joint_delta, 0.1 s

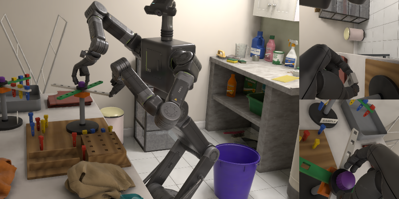R joints 132 16 -124 111 98 -88 141, 424 -125 1065, -1 1 -100, 49 -87 -1, 44, tips 15 17 124, 23 76 126, 7 76 125, -10 40 64, -22 40 56. L joints 51 33 -41 123 100 -85 -81, 320 24 1033, 33 -48 -82, 83 56 0, 8, tips 16 -31 124, 16 -63 125, 7 -45 62, -10 -43 56, -22 -42 51. Torso joints 319. Base. Camera 1043 1523 1542, -51 -81 -30, -85 52 4

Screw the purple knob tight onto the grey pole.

R522582501601361604308501t500500500i500500500m500500500r500500502l500500502 L503499501500502499503492t501490497i501511497m500500500r500500500l500500500 T498 B500500500
